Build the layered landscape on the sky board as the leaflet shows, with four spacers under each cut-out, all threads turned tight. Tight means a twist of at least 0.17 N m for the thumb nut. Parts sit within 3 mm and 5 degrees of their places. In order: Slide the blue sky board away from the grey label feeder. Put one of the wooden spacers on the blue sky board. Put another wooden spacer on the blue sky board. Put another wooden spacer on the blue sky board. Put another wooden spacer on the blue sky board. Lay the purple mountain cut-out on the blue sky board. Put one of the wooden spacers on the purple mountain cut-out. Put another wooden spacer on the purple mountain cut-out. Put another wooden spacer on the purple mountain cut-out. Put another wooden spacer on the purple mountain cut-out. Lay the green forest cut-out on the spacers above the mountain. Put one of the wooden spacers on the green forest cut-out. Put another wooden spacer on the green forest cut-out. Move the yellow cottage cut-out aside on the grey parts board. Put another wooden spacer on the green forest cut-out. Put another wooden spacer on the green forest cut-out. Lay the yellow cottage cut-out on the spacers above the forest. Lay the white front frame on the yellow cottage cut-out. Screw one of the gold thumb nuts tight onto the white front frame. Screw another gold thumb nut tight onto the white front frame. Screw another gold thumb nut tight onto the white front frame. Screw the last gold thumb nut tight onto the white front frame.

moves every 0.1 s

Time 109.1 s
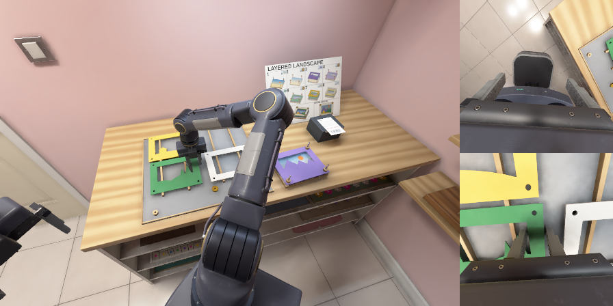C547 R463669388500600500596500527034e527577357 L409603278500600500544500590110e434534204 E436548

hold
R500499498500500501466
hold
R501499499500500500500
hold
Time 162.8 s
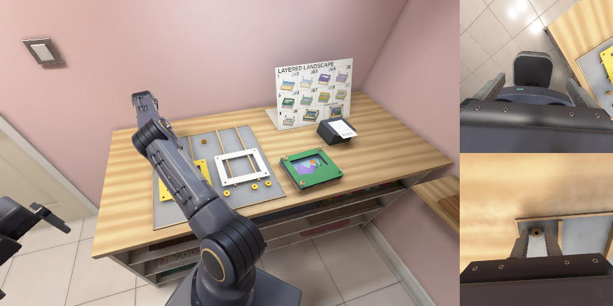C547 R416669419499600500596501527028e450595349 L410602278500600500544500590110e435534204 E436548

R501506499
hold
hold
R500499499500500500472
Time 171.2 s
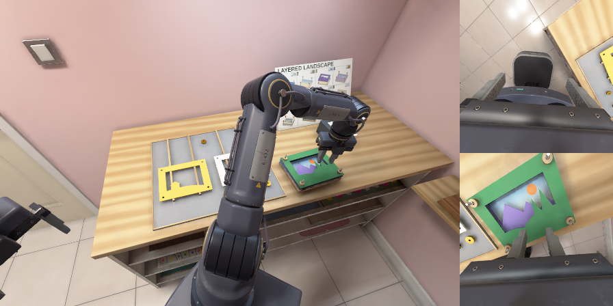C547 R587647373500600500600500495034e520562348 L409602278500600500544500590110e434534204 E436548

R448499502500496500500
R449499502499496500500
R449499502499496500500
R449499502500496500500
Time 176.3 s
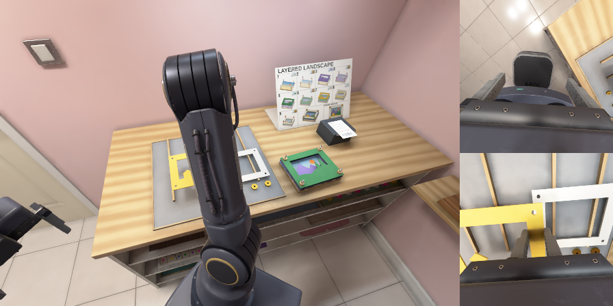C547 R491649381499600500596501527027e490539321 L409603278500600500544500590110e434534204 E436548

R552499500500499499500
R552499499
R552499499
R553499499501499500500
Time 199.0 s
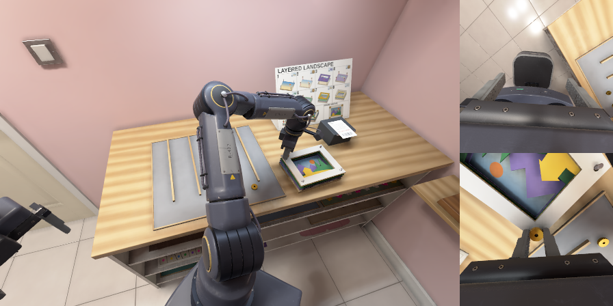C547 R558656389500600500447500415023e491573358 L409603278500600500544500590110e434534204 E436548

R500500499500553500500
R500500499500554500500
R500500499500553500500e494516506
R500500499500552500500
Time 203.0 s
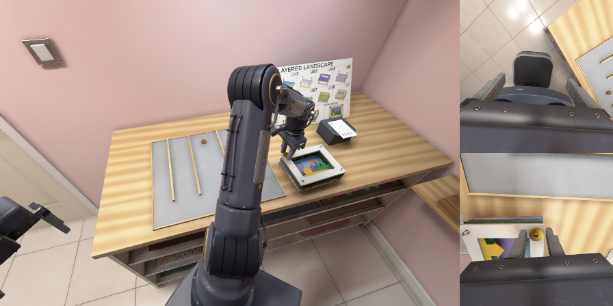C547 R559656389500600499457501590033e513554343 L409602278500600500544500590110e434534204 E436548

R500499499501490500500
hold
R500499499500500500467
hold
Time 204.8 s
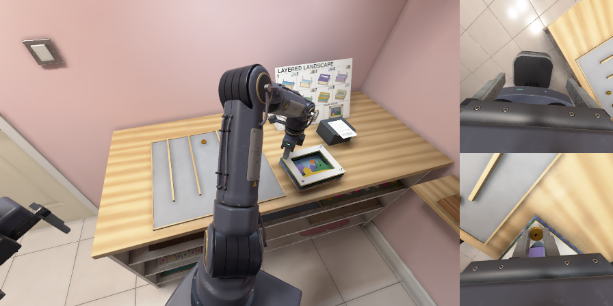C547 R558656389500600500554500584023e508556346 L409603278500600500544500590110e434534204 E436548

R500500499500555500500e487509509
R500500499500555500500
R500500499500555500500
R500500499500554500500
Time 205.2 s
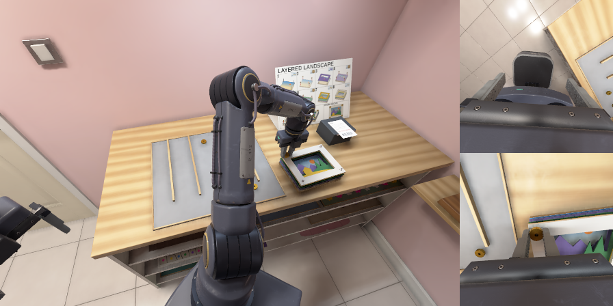C547 R558656389500600500599500517023e503559349 L409602278500600500544500590110e434534204 E436548

R500500500500554500500e487511510
R500500500500554500500
R500500499500555500500
R501500499500554500500e488513509
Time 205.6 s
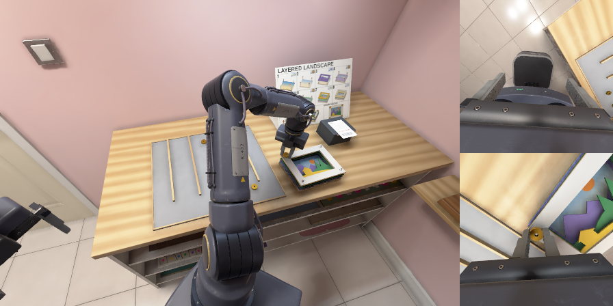C547 R558656389500600500580500440022e498563352 L409603278500600500544500590110e434534204 E436548

R501500499500555500500
R501500499500555500500
R501500499500554500500e489515509
R501500499500554500500
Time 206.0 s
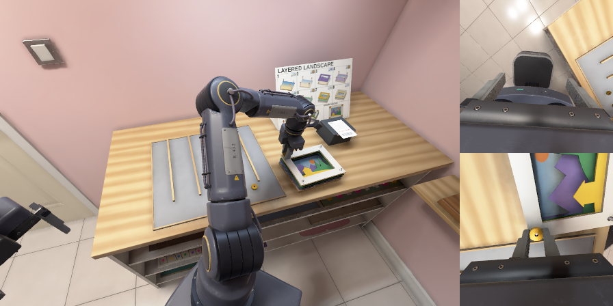C547 R558656389500600500509500400022e493569356 L409603278500600500544500590110e434534204 E436548

R501500498500555500500
R501500498500554500500e490516508
R501500498500555500500
R501500498500554499500
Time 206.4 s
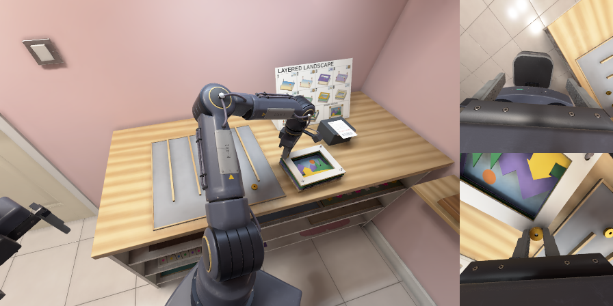C547 R558656389500600500433500425023e490575359 L409603278500600500544500590110e434534204 E436548

R501500498500554499500e492516507
R501500498500554500500
R501500498500555500500e494516506
R501500498500555500500
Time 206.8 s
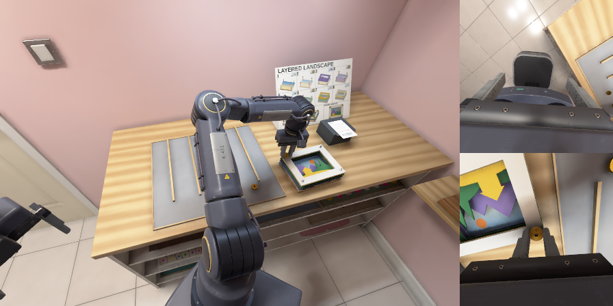C547 R558656389500600500400500498023e487581362 L409603278500600500544500590110e434534204 E436548

R501500498500555500500e495515505
R501500498500550500510
R501499498500531500500
R500499498500511500500
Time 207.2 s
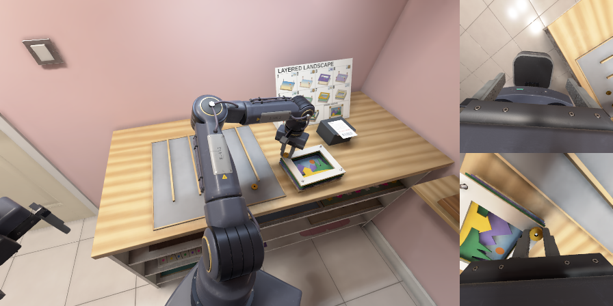C547 R558656389500600500415500553027e485586363 L409603278500600500544500590110e434534204 E436548

hold
hold
hold
R501500499500496500500
R501500499500477500500e502499500
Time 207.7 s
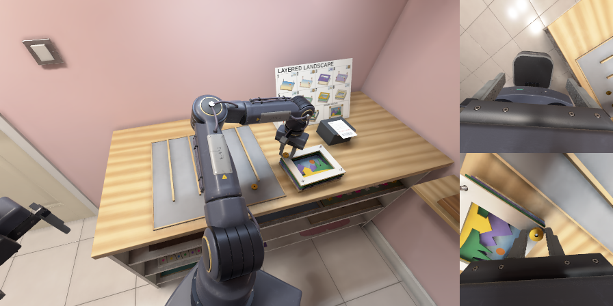C547 R558657389500600500414500552033e485586363 L409603278500600500544500590110e434534204 E436548

R501499499500457500500
R500498499500447500500
R500499499500446500500e504487495
R500499499500446500500
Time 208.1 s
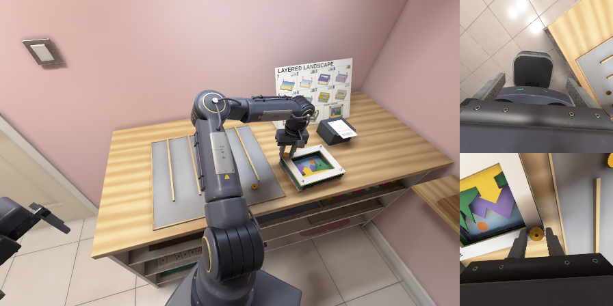C547 R558656389500600500402500482033e487581362 L409602278500600500544500590110e434534204 E436548

R500499499500445500500e505488495
R500499499500446500500
R500499499500446500500e507487495
R501499499500445500500
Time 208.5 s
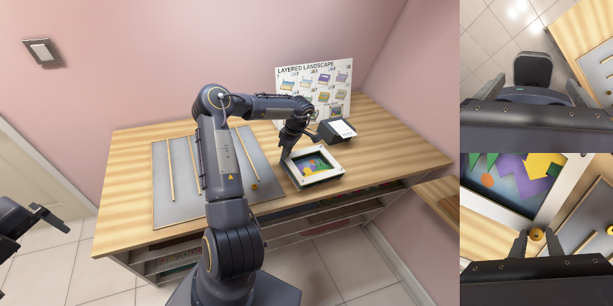C547 R558657389500600500446500416033e489575359 L409602278500600500544500590110e434534204 E436548

R501499499500445500500e509487494
R500499499500446500500
R500499499500446500500
R501499498500447500500e510488494
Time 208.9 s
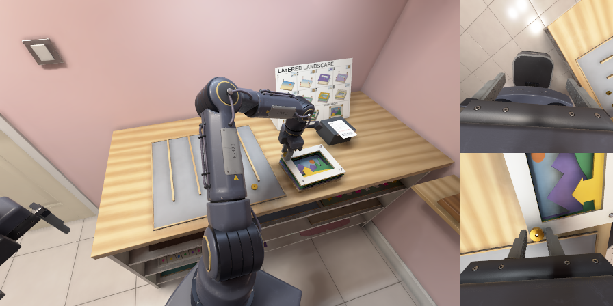C547 R558657389500600500526500403033e494568356 L409602278500600500544500590110e434534204 E436548

R501498498500446500500
R500499499500445500500
R500499499500446501500e511491493
R500499499500446500500
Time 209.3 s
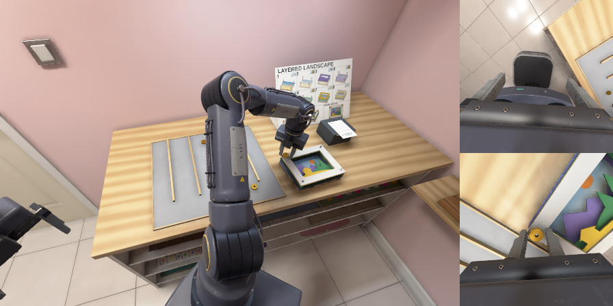C547 R558657389500600500588500453033e498563353 L409603278500600500544500590110e434534204 E436548

R500499499500446500500
R500499499500446500500
R501499499500446500500e510492494
R501499499500446500500
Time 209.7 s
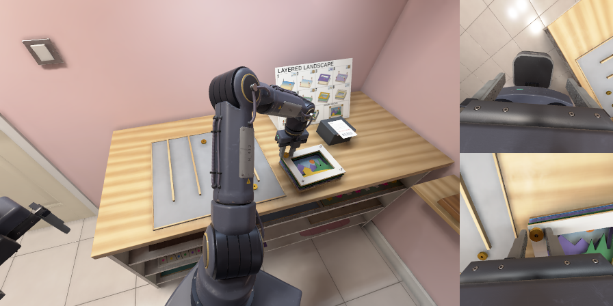C547 R558657389500600500595500532033e503559349 L409602278500600500544500590110e434534204 E436548

R500499499500445500500
R501498498500446500500
R500499498500445500500e509495493
R500499499501445500500
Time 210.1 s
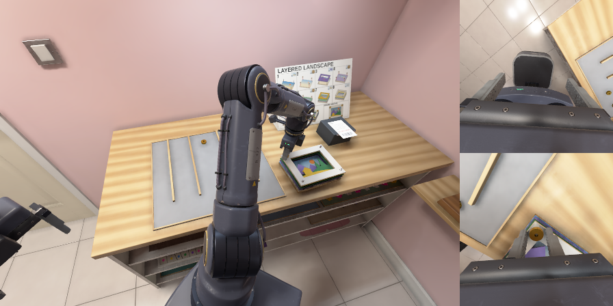C547 R558656389500600499541501591033e508556346 L409603278500600500544500590110e434534204 E436548

R500499499500445500500
R501498499500445500500
R501499499500449500500
R500499499500469500500
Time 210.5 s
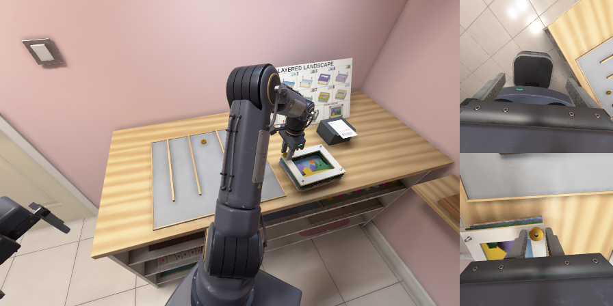C547 R558656389500600499463501593033e513554343 L409602278500600500544500590110e434534204 E436548

R500499499500488500500
hold
R500499499501500500467
hold
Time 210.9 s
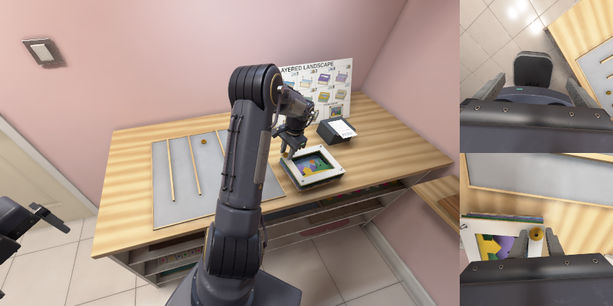C547 R558656389501600500453500588033e513553342 L409602278500600500544500590110e434534204 E436548

hold
hold
hold
hold
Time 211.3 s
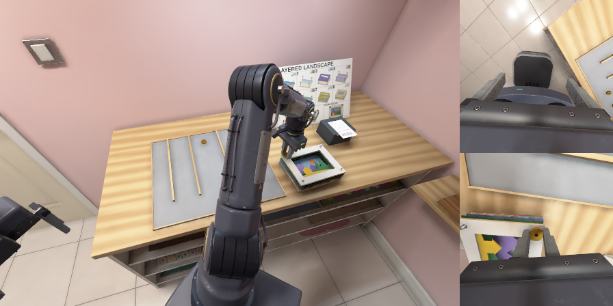C547 R558656389501600500453500588023e513553342 L409602278500600500544500590110e434534204 E436548

R500500499500523501500e494504506
R500500499500546501500
R500500499500554500500
R500500499500554500500
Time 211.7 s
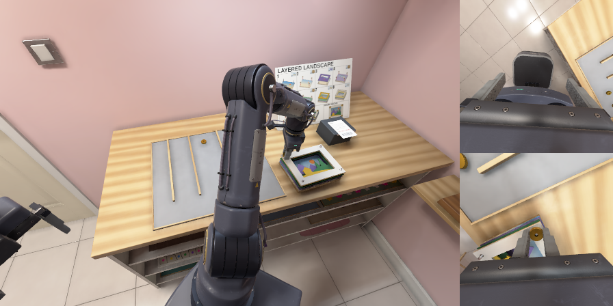C547 R558656389500600500516500599023e510555344 L409602278500600500544500590110e434534204 E436548

R500500499500555500500
R500500499500555500500e488508509
R500500499500555500500
R500500499500554500500
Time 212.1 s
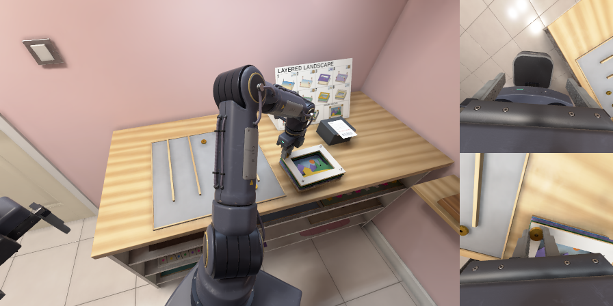C547 R558656389500600500583500555023e505557347 L409602278500600500544500590110e434534204 E436548

R500500499500555500500e488510510
R500500499500554500500
R500500499500555500500
R500500499500555500500e488513510
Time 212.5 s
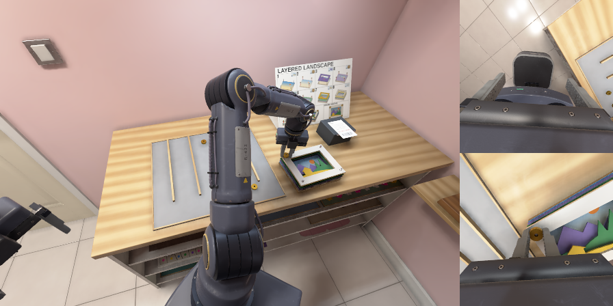C547 R558657389500600500597500477023e500561351 L409603278500600500544500590110e434534204 E436548

R500500499500554500500
R500500499500554500500
R501500499500554500500e489514509
R501500499500555500500
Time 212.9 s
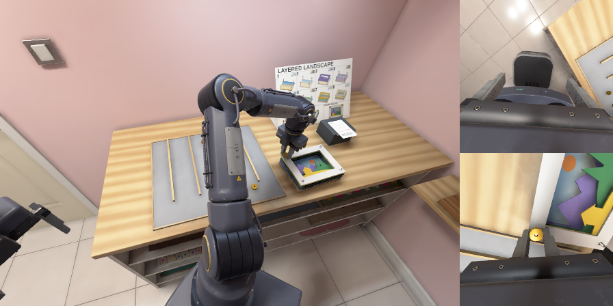C547 R558656389500600500549500413023e495566355 L409602278500600500544500590110e434534204 E436548

R501500499500554500500
R501500499500555500500e490516509
R501500499500554500500
R501500499500554500500
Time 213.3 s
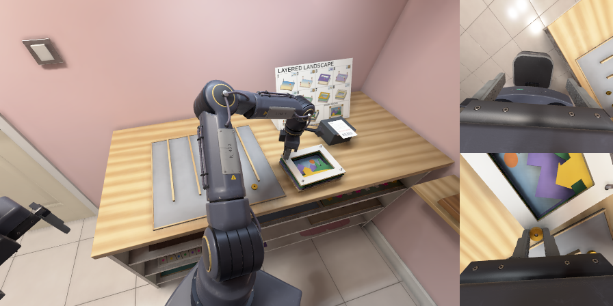C547 R558656389500600500479500402023e491572358 L409602278500600500544500590110e434534204 E436548

R501500499500554500500e491516508
R501500499500556500500
R501500498500554500500
R501500498500554500500e493516506
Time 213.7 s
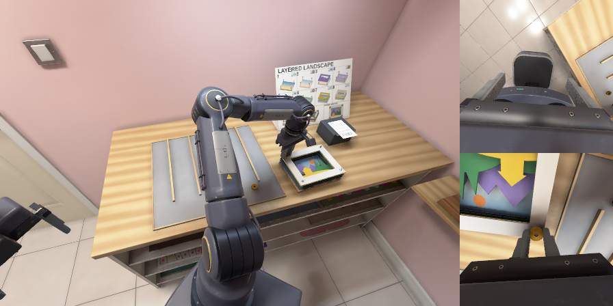C547 R558657389500600500409500458023e488578361 L409603278500600500544500590110e434534204 E436548

R501500498500555500500
R501500498500554500500
R501500498500554500500e495515505
R501500498500550500510
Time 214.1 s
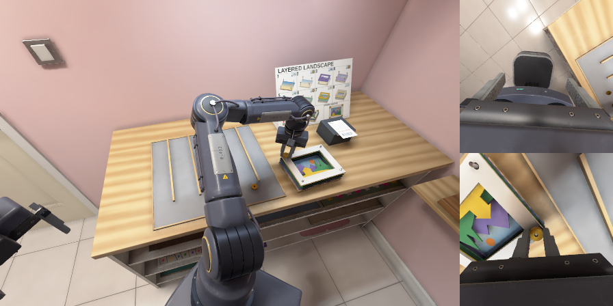C547 R558657389500600500407500536023e486584363 L409603278500600500544500590110e434534204 E436548

R501500498499532500500
R501500498499512500500
hold
hold
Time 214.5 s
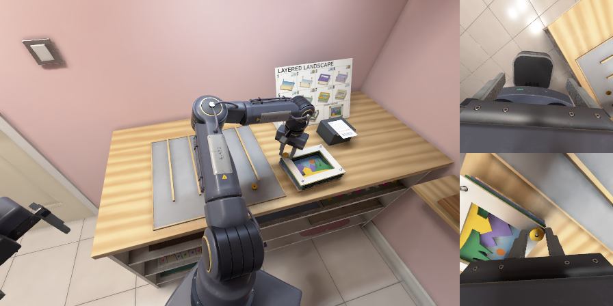C547 R558657389500600500416500554033e485586364 L409602278500600500544500590110e434534204 E436548

R500499499
R500499499500496500500
R500499499501477500500e501497499
R501499499501457500500
